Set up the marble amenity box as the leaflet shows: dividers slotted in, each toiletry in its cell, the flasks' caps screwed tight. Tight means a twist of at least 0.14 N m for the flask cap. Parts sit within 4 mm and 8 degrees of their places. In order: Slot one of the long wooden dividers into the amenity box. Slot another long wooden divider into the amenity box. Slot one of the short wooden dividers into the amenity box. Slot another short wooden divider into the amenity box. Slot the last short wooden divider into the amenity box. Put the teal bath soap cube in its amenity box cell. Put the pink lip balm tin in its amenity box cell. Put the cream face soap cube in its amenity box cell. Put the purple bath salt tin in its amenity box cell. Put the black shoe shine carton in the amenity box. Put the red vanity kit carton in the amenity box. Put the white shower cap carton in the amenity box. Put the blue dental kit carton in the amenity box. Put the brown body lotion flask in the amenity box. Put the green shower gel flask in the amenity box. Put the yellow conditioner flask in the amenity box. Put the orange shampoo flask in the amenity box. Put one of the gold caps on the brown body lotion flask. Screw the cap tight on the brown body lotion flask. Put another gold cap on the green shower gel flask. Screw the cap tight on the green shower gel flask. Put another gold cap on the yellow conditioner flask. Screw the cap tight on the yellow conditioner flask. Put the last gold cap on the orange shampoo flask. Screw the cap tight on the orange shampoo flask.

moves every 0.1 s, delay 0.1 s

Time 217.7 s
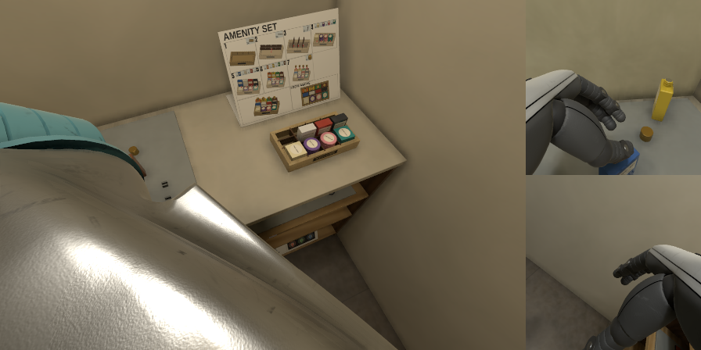C558 R579679204500600500593500537096t515488623i521606624m504606625e507586166 L367616327462572558584500554023t515473624i524434626m506434625e408580241 E540558

Lt500499500
hold
Lt500502500i500498500m500498500
L500501500499499499500t500508500i500492500m500492500
L500501501498498497500t500510500i500490500m500490500
L500501502496496493500e493500511
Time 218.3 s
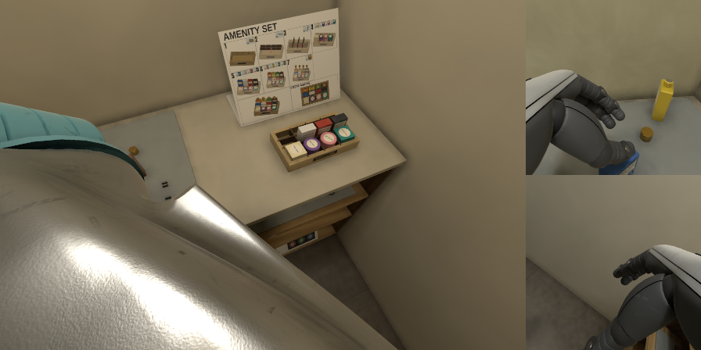C558 R579679204500600500593500537096t515488623i521606624m504606625e507586166 L367617328462573557583500555036t515479625i524427626m506427626e408580242 E540558

L500502503494495490500
L500502503493494487500
L499503502492492485500
L499502502492492485500
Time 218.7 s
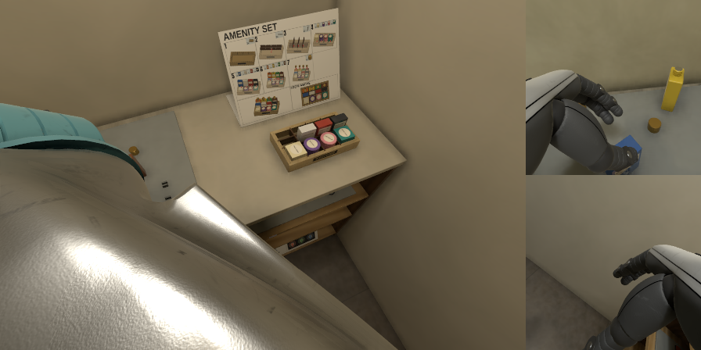C558 R579679204500600500593500537096t515488623i521606624m504606625e507586166 L367618328472584547577491563043t515482624i524424626m506424626e405581250 E540558

L499503503493492485500e491501524
L499503502493493484500
L499503502494493484500
L499503502495493485500
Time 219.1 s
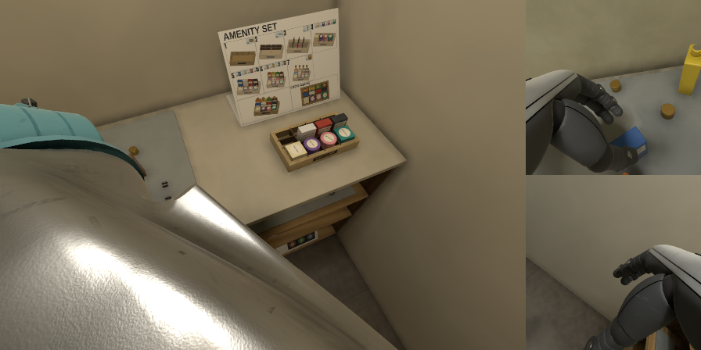C558 R579679204500600500593500537096t515488623i521606624m504606625e507586166 L367619328487592536567481572043t515482624i524424626m506424626e402582259 E540558

L499503502496493487500
L499506501497496491500
L500509501
L500507500
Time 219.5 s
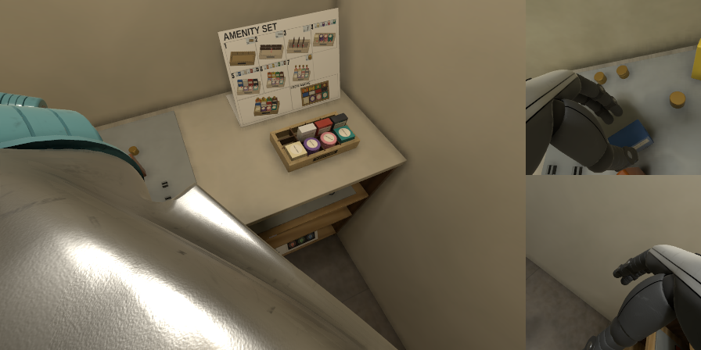C558 R579679204500600500593500537096t515488623i521606624m504606625e507586166 L367622329498595532559476577043t515482624i524424626m506424626e401582264 E540558

L500503500500500500500
hold
hold
L500504501t500496500i500504500m500503500
L500510501t500494500i500506500m500505500
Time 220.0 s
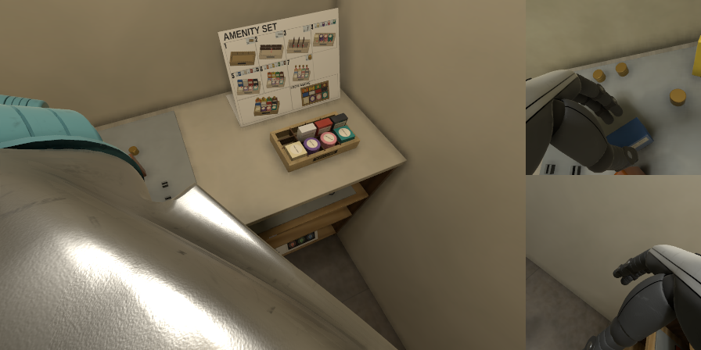C558 R579679204500600500593500537096t515488623i521606624m504606625e507586166 L367623329498595532559476577043t515482624i524424626m506424626e402583264 E540558

L500515500499500500500t500494500i500507500m500505500
L500517500t500495500i500507500m500506500
L500514500t500496500i500507500m500506500
L500511500t500496500i500507500m500506500
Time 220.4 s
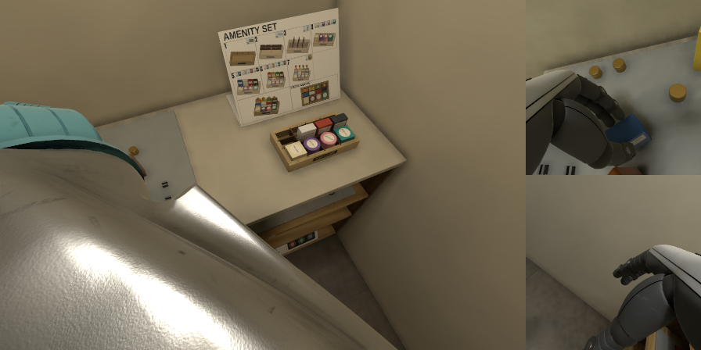C558 R579679204500600500593500537096t515488623i521606624m504606625e507586166 L367629329498595531559476577028t515475625i524433626m506431626e403584265 E540558

L500506500t500501500i500502500m500506500
Lt500494499i499504499m500502499
Lt501486497i499507498m500503498
Lt502480494i499509497m500505497
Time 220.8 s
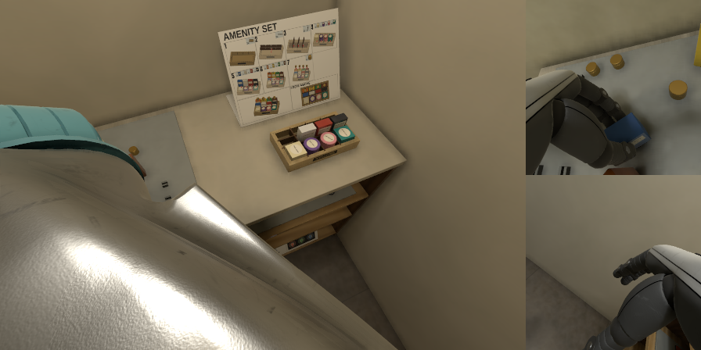C558 R579679204500600500593500537096t515488623i521606624m504606625e507586166 L367631329498595531559476577025t515475625i524436626m506435625e404585265 E540558

hold
Lt502482495i498511497m499509497
hold
hold
